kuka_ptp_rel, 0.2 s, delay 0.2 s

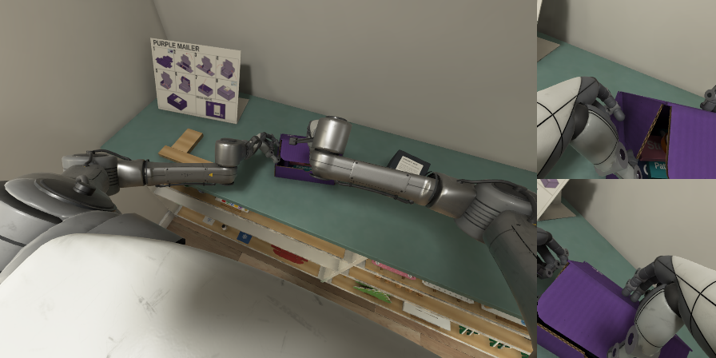R joints 60 24 -79 105 19 -77 82, 611 86 157, 10 4 -99, 95 29 11, 72, tips 11 2 134, 25 90 136, 6 91 135, -11 88 132. L joints 19 54 -57 106 -9 -30 138, 607 195 86, 29 -74 -61, -90 -43 9, 29, tips 15 -19 121, 16 -82 123, 7 -47 80, -11 -43 71. Torso joints 865. Base. Head 24 57. Camera 115 29 700, 49 21 -84, 40 -92 0

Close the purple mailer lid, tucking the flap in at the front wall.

R: PTP_REL {A1 -1.18, A2 0.29, A3 -0.71, A4 0.04, A5 -4.51, A6 1.04, A7 1.23}
R: GRIP(53.2)
L: GRIP(25.7)
L: SET_thumb({thumb_x 0.3, thumb_y -0.8, thumb_z 1.8})
L: SET_index({index_x -0.1, index_y -0.3, index_z 0.9})
